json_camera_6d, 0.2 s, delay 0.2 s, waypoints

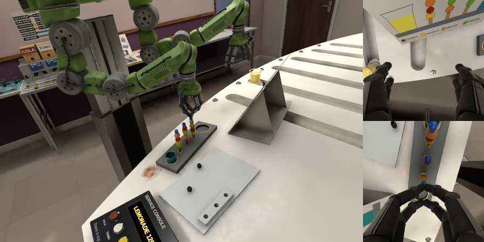R 47 -41 910, 13 85 52, -90 -11 42, 0, tips 18 -4 146, 18 8 147, -18 6 146, -18 -6 146. L 304 -316 1103, 14 84 52, -78 42 -47, 126, tips 18 74 147, 18 -74 147, -18 -74 147, -18 74 147. Base. Camera 595, -14 -84 -52
{"right": {"position": [0.047, -0.041, 0.910], "rotation": [-0.411, 0.521, -0.748, -0.902, -0.114, 0.416], "gripper": 0.000, "thumb": [0.018, -0.004, 0.146], "index": [0.018, 0.008, 0.147], "middle": [-0.018, 0.006, 0.146], "ring": [-0.018, -0.006, 0.146]}, "left": {"position": [0.304, -0.316, 1.103], "rotation": [0.611, 0.344, -0.713, -0.779, 0.419, -0.466], "gripper": 0.126, "thumb": [0.018, 0.074, 0.147], "index": [0.018, -0.074, 0.147], "middle": [-0.018, -0.074, 0.147], "ring": [-0.018, 0.074, 0.147]}, "base": [0.000, 0.000, 0.000]}

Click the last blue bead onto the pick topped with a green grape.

{"right": {"position": [0.046, -0.047, 0.906], "rotation": [-0.413, 0.517, -0.750, -0.902, -0.114, 0.417], "gripper": 0.000, "thumb": [0.018, 0.003, 0.144], "index": [0.018, -0.005, 0.141], "middle": [-0.018, -0.005, 0.142], "ring": [-0.018, 0.004, 0.142]}, "left": {"position": [0.303, -0.317, 1.103], "rotation": [0.619, 0.338, -0.709, -0.773, 0.424, -0.473], "gripper": 0.126, "thumb": [0.018, 0.074, 0.147], "index": [0.018, -0.074, 0.147], "middle": [-0.018, -0.074, 0.147], "ring": [-0.018, 0.074, 0.147]}, "base": [0.000, 0.000, 0.000]}
